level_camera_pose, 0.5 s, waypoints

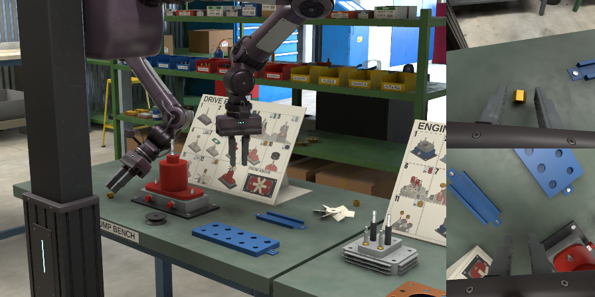R 37 412 1589, -1 100 0, -97 -1 -23, 20. L -332 540 1792, -68 64 -36, -47 0 88, 36. Base. Camera 574, 0 23 97, 100 1 0
R509603647499600500403499477020 L417635698432564464453500588036 B500500500

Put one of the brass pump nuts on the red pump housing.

L417639698432564463452500588036
